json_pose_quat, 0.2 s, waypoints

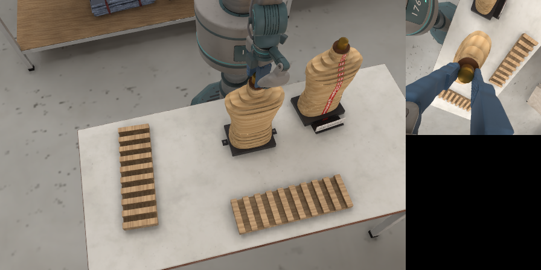R 436 -97 376, -1 -1 -100, 99 15 -1, 29. Base. Camera 1042 -409 1283, -47 10 -88, 29 96 -5
{"arm": {"position": [0.436, -0.097, 0.376], "rotation": [0.000, -0.652, -0.758, 0.004], "gripper": 0.029}, "base": [0.000, 0.000, 0.000]}

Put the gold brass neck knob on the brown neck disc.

{"arm": {"position": [0.434, -0.097, 0.375], "rotation": [0.002, -0.715, -0.699, 0.004], "gripper": 0.000}}
